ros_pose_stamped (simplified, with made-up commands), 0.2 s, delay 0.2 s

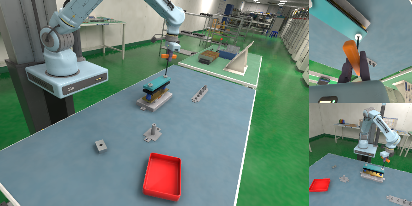R 512 329 231, 1 -1 -100, -76 65 -2, 17. Base. Camera 901 -495 486, -40 76 -52, 84 53 13
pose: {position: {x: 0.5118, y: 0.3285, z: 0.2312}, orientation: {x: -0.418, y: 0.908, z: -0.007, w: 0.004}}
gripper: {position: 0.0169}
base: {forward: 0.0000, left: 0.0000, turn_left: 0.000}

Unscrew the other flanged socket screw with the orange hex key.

pose: {position: {x: 0.5084, y: 0.3215, z: 0.2282}, orientation: {x: -0.769, y: 0.639, z: -0.011, w: 0.010}}
gripper: {position: 0.0004}
base: {forward: 0.0000, left: 0.0002, turn_left: 0.000}
